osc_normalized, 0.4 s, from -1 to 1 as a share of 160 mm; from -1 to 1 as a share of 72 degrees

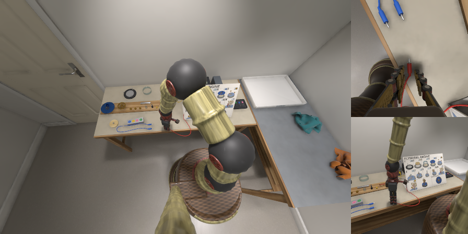R 413 218 25, 0 0 -100, 93 -37 0, 26. Base. Camera 40 189 928, 45 -4 -89, -8 -100 0

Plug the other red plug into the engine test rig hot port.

[0.001, 0.000, -0.017, 0.000, 0.000, 0.000, 0.60, 0.000, 0.000, 0.000]
